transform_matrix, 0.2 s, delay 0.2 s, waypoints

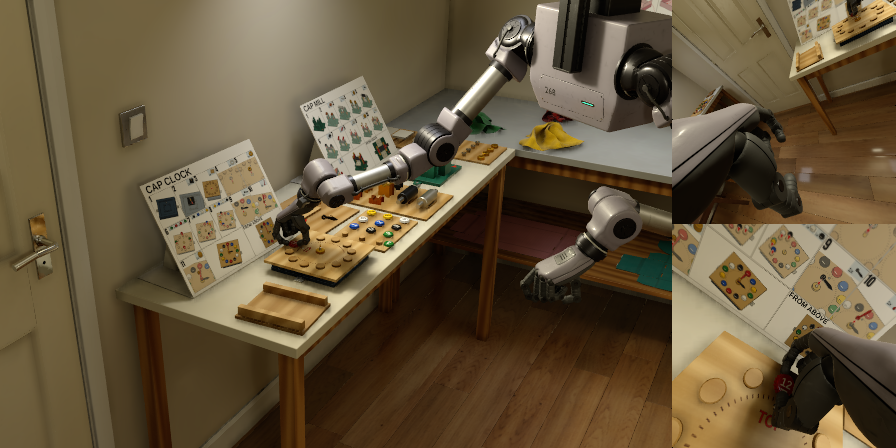R 614 -414 34, -3 17 -99, 45 -88 -16, 12, tips 13 26 109, 22 61 109, 5 45 64, -12 42 57, -28 40 51. L 420 330 174, 0 0 -100, -87 50 0, 28, tips 16 -17 109, 24 -76 110, 5 -43 74, -11 -40 66, -27 -38 59. Base. Camera 1546 1363 1037, -47 -78 -42, -86 51 0
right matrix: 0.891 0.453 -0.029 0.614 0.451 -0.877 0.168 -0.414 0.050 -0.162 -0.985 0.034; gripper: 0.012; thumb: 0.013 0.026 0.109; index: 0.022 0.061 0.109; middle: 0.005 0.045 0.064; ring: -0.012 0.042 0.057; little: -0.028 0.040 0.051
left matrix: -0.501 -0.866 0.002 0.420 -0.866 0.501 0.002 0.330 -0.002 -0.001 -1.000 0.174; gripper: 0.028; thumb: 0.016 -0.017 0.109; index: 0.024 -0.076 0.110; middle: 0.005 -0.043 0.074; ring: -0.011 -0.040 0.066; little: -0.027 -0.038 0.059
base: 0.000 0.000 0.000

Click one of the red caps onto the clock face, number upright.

right matrix: 0.896 0.444 -0.031 0.614 0.443 -0.882 0.161 -0.414 0.044 -0.158 -0.986 0.033; gripper: 0.015; thumb: 0.013 0.024 0.109; index: 0.022 0.063 0.109; middle: 0.005 0.044 0.064; ring: -0.012 0.043 0.058; little: -0.027 0.040 0.052
left matrix: -0.501 -0.866 0.002 0.420 -0.866 0.501 0.002 0.330 -0.002 -0.001 -1.000 0.173; thumb: 0.016 -0.018 0.108; ring: -0.012 -0.040 0.066
